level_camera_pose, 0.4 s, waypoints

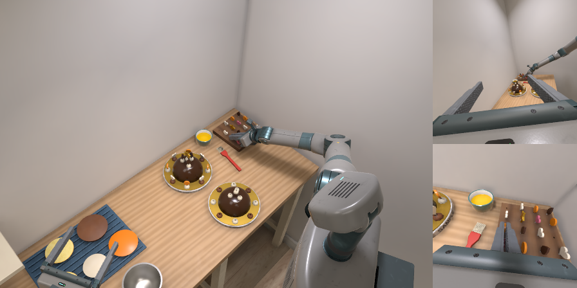R 149 1411 1296, -55 64 53, 69 0 72, 5. L -312 1005 502, 27 7 96, 96 8 -28, 128. Base. Camera 2342, 3 75 66, 100 -5 0
R537853574445564553569500572005 L422751375527507596596508472128 B500500500

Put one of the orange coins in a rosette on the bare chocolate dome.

R537841573446564554570500571007
